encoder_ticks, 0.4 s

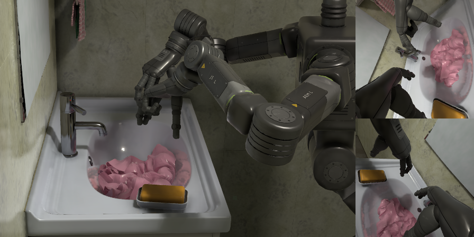R joints 74 13 -57 105 53 -91 33, 458 60 188, 0 0 -100, 73 68 0, 96, tips 15 -12 123, 24 105 124, 6 106 125, -10 40 66, -21 39 60. L joints 79 67 -64 129 67 -73 20, 433 234 178, 15 20 -97, -79 61 0, 96, tips 15 12 123, 23 -106 124, 6 -106 125, -10 -40 66, -21 -39 60. Torso joints 268. Camera 249 1580 735, 10 -93 -36, -99 -12 4
2887,2196,1395,3239,2656,1016,2424,96,15,-12,123,24,105,124,6,106,125,-10,40,66,-21,39,60,2944,2809,1315,3519,2809,1212,2274,96,15,12,123,23,-106,124,6,-106,125,-10,-40,66,-21,-39,60,268

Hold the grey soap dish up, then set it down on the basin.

2869,2193,1388,3259,2649,1038,2412,96,15,-12,123,23,106,124,6,106,125,-10,40,66,-21,38,60,2871,2907,1296,3541,2830,1381,2020,96,15,12,123,23,-106,124,6,-106,125,-10,-40,66,-21,-38,60,268
